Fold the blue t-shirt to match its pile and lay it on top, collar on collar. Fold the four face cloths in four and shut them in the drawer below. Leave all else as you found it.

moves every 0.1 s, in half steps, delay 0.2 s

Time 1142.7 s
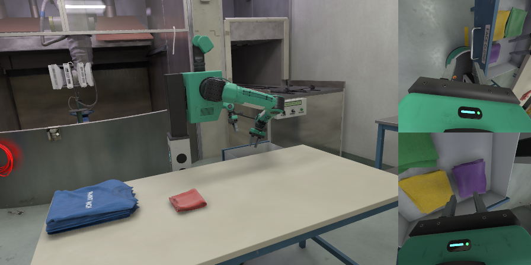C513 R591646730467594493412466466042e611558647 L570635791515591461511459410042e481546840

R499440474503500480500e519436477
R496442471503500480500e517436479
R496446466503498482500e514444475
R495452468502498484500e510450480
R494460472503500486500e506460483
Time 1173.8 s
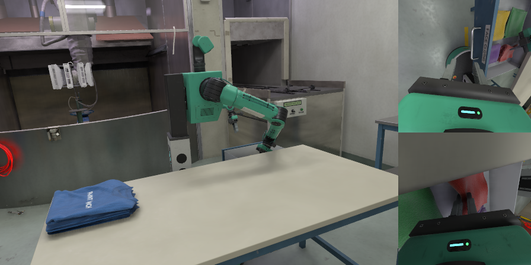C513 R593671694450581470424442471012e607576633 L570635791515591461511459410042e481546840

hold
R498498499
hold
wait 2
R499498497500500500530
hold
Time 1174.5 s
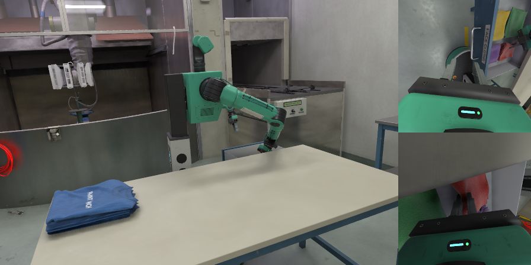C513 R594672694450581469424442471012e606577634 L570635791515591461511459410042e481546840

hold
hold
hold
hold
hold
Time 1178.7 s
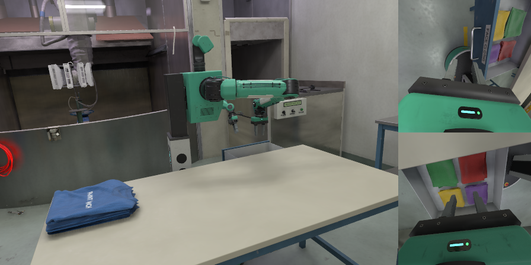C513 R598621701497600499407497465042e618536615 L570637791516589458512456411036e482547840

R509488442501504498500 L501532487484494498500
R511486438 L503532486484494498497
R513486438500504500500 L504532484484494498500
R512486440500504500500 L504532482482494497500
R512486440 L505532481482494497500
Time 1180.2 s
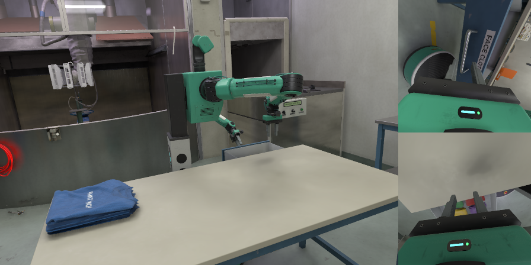C513 R609610654499600500404499473042e603527565 L576662776529559424520419445033e487574832

R512486440498504499500e463486450 L512524462498500499500
R511486442 L512524462
R509488448500502500500 L510522467
R508490456500502500500 L509518471
R506492468 L506514479
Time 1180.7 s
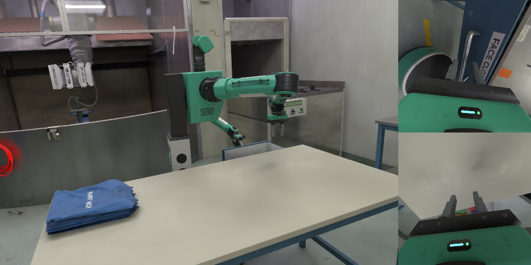C513 R612607639500600500403500476042e592525551 L579669766529557423520418447033e491582827

R503494480501502498500 L505508487
R502496490 L502504494
hold
R498498499
hold
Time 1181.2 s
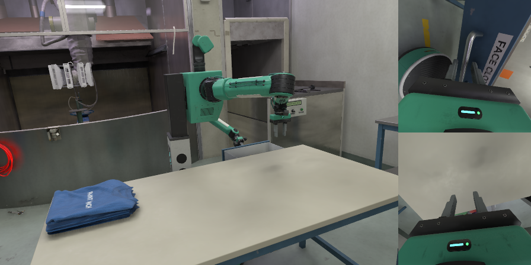C513 R613606634500600501403501477042e588525547 L581672763529557423520418447033e493585825

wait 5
L498498499500500500467
hold
hold
hold
R498498499
hold
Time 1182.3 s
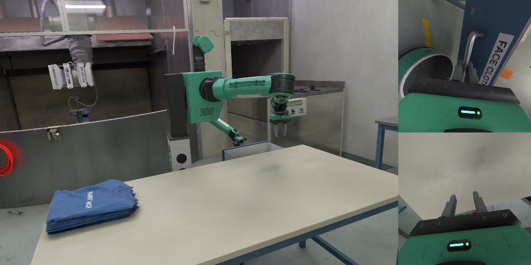C513 R613606634500600501403501477042e588525547 L580672763529557423521418447012e493585825

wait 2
L501496496
L503496493
L506496485
L508496479
L510496474
L511496470
L513496466
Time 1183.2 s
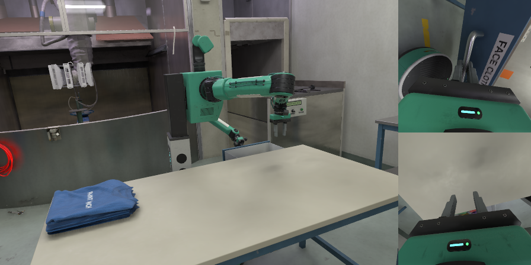C513 R613606634500600500403501477042e588525547 L582672760529557423521418447012e494586825

L515496461
L514496456
L515496454e527510491
L516496453
L517496451
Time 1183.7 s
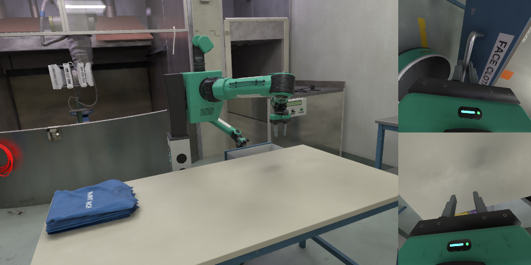C513 R613606634500600500403501477042e588525547 L585672751529558423521418446012e499589823

L517496449
L518496447
L518496447
L518496447
L518496447
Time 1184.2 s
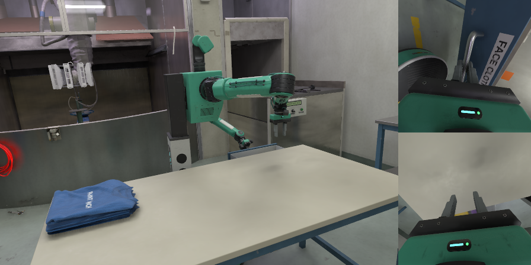C513 R613606634500600500403501477042e588525547 L590672738529558424521418446012e506592819

L518496447
L518496447e539508481
L517496449e539508481
L517496451e536510479
L517496451e532512478
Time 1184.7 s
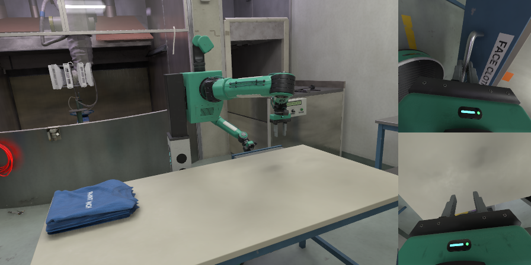C513 R613606634500600501403501477042e588525547 L596672724529557424521418446012e516595814

L517496451e533512476
L516496453e531510475
L514496456e530510477
L514496458e528510476
L513496460e526510476
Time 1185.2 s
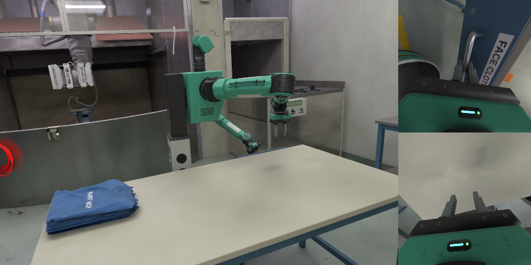C513 R613606634500600501403501477042e588525547 L600672711529557424521418446012e525597808

L513496460e526508476
L512496462e526508478
L511496466e524508477
L509496469e519506477
L509496471e519506479
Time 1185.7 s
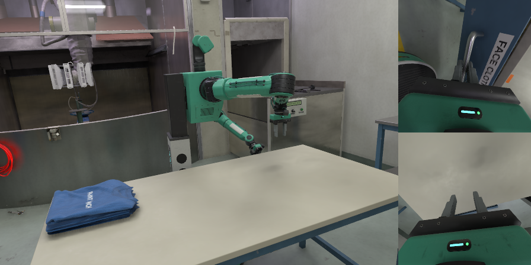C513 R613606634500600501403501477042e588525547 L604672701529557424521418446012e532599803

L508496473e516508480
L508496473e515506482
L507496477e513506483
L506496479e513506483
L504496482e509504486
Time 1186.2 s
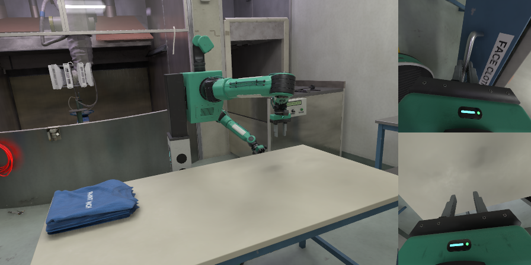C513 R613606634500600501403501477042e588525547 L607672693529557424521418446012e537599798

L504496484e508504486
L503496486e507504488
L502496488e506504489
L501496492e503504493
L500496494e503504493
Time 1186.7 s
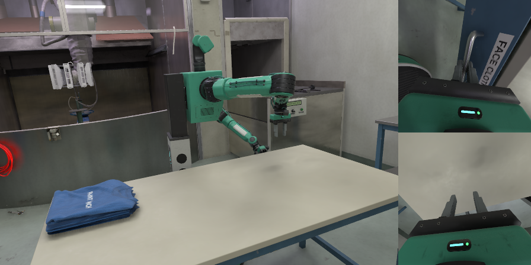C513 R613606634500600501403501477042e588525547 L609672689529557423521418447012e539600795

L500496494e502504494
L500496494e503504493
Le503504493
L501496492
hold
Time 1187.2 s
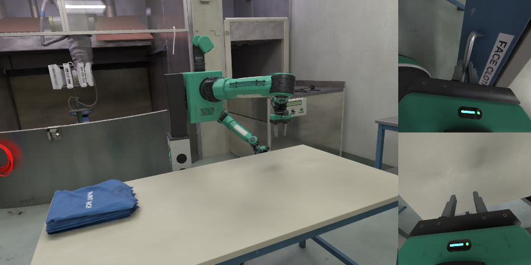C513 R613606634500600501403501477042e588525547 L609672689529557423521418447012e540600795

L501496492500500500500
hold
hold
L500496496500500500520
L499496497
hold
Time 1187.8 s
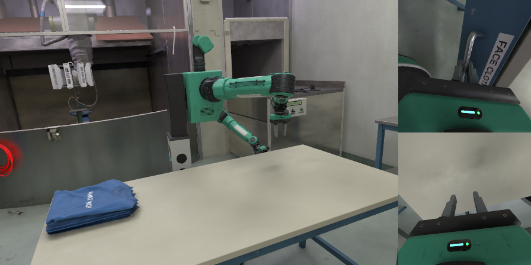C513 R613606634500600501403501477042e588525547 L609672688529557423521418447018e540600795

hold
L497500503
hold
hold
hold
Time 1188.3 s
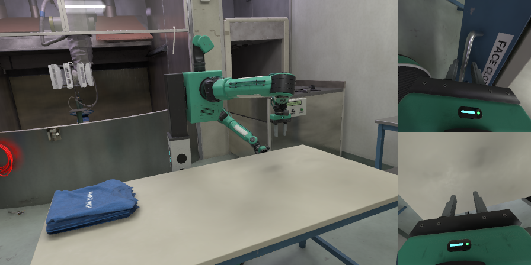C513 R613606634500600501403501477042e588525547 L609672688529557423521418446032e540600795

hold
hold
L497498501
L497498503
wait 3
L495492507
L492486516
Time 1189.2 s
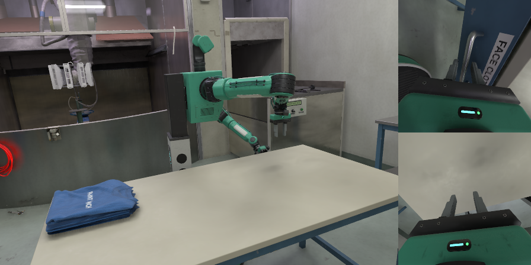C513 R613606634500600501403501477042e588525547 L609672688529558424521418446032e540600795

L489478528
L487472536
L481464544
L478460552
L478458554502502501500
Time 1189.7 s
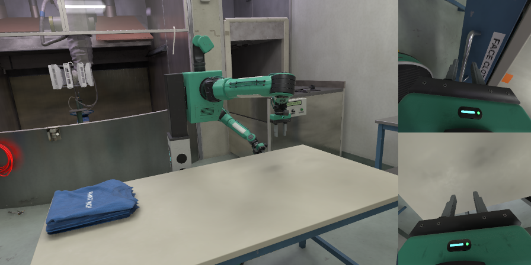C513 R613606634500600501403501477042e588525547 L606666696529558424521418446032e536595803

L478458554507502503500
L478458554516502504500
L478458554521502506500
L477458555524502509500
L477458555524502509500
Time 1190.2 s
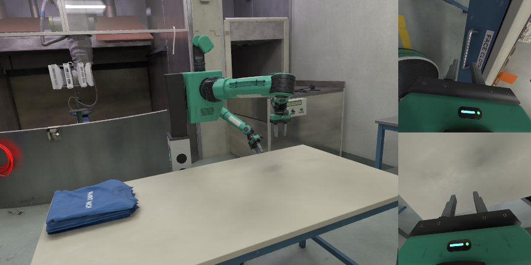C513 R613606634500600501403500477042e588525547 L600655711527566430522425438032e532583816

L478456554525502507500
L478456552525502507500e500450528
L480454552525502507500
L481454551524502509500
L481458544522502508500
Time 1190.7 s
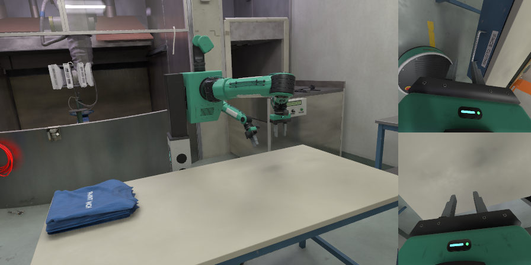C513 R613606634500600501403500477042e588525547 L595644726521582447526443422032e530570825

L484464537519502507500
L488474527513502505500
L492480516507502503500
L495490509
L497496503502500501500
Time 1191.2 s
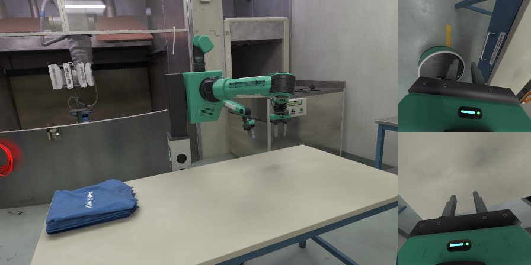C513 R613606634500600501403501477042e588525547 L591635735515590460528457414032e529562829

hold
hold
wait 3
L499500497
hold
hold
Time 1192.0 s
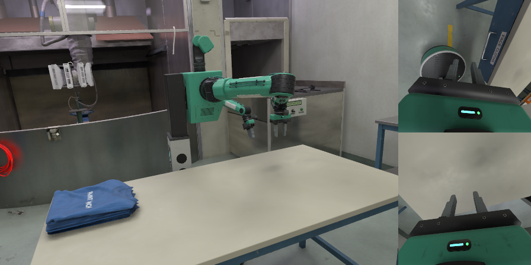C513 R613606634500600501403501477042e588525547 L591635735515591460528458414032e529562829

hold
hold
hold
hold
hold
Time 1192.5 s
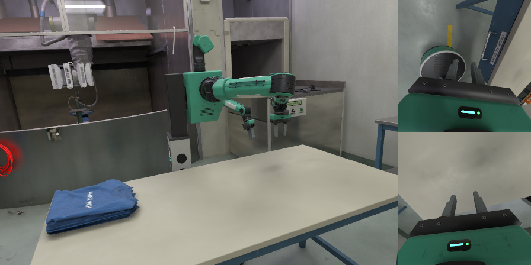C513 R613606634500600501403501477042e588525547 L591635735515591460528458414032e529562829

hold
hold
hold
hold
hold
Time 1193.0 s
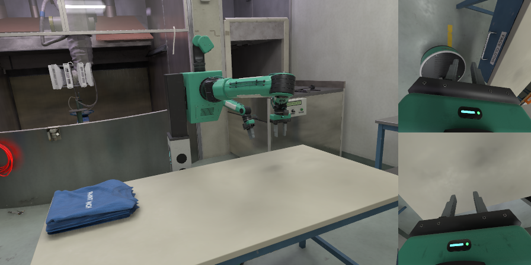C513 R613606634500600501403501477042e588525547 L591635735515591460528458414032e529562829

done
